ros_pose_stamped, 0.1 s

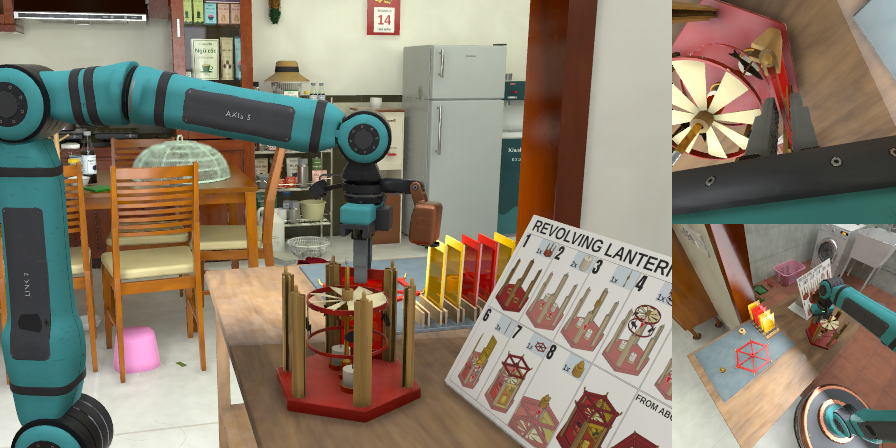R 544 -211 163, 0 0 -100, 60 80 0, 13. Camera 124 -1265 491, 33 92 -21, 94 -33 1
pose: {position: {x: 0.5441, y: -0.2110, z: 0.1627}, orientation: {x: -0.316, y: -0.949, z: 0.000, w: 0.001}}
gripper: {position: 0.0133}

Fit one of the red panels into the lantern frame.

pose: {position: {x: 0.5443, y: -0.2115, z: 0.1607}, orientation: {x: -0.316, y: -0.949, z: -0.001, w: 0.004}}
gripper: {position: 0.0258}
